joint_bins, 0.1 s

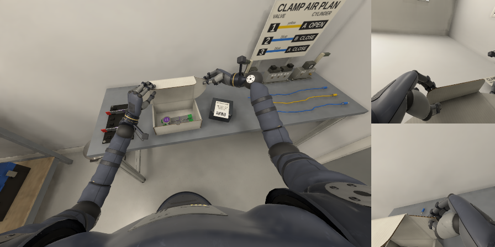R joints 33 30 -12 89 72 -57 36, 649 -172 1045, 8 88 -47, 100 -9 0, 0, tips 14 43 122, 22 54 124, 3 56 124, -10 43 56, -22 42 51. L joints 11 19 -20 97 -8 31 38, 578 82 1076, 76 -65 0, 1 0 -100, 24, tips 15 -28 124, 23 -67 125, 7 -66 125, -10 -40 66, -21 -39 59. Torso joints 734. Camera 121 -8 1435, 58 -7 -81, -12 -99 0

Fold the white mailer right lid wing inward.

128 128 128 128 128 128 128 0 128 128 128 128 128 128 128 128 128 128 128 128 128 128 128 128 128 128 129 128 127 128 57 128 128 128 128 129 128 127 128 128 128 128 128 128 128 128 128
